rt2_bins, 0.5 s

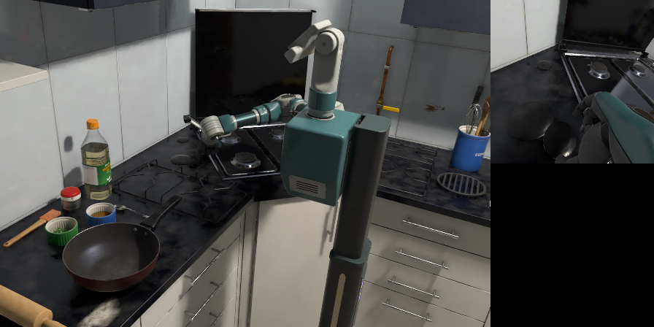R 581 -268 939, 37 5 -93, 15 -99 1, 46, tips 15 5 122, 15 88 123, 6 44 74, -10 40 66, -21 39 60. Base. Camera -250 1185 1751, 36 -82 -45, -90 -42 6

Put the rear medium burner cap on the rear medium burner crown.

0 132 129 123 128 128 128 132 128 128 128 128 128 128 128 128 128 128 128 128 128 128 128 128 128 128
